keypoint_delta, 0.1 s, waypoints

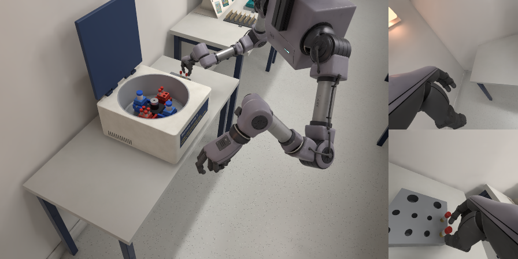R -3 1091 1547, 0 100 0, -55 0 83, 12, tips 15 28 124, 22 65 126, 5 43 74, -11 40 66, -27 37 59. L 91 782 616, 0 100 -1, 95 0 32, 62, tips 15 -8 125, 24 -85 125, 5 -85 126, -11 -40 66, -27 -38 59. Base. Camera 1183, 3 71 70, 100 -4 0

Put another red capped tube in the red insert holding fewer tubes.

R500509502497499506507499491t500506500i500492500m500500498r500500499l500500499 L500500500505500503497500499t500500500i500500500m500500500r500500499l500500500 B500499500
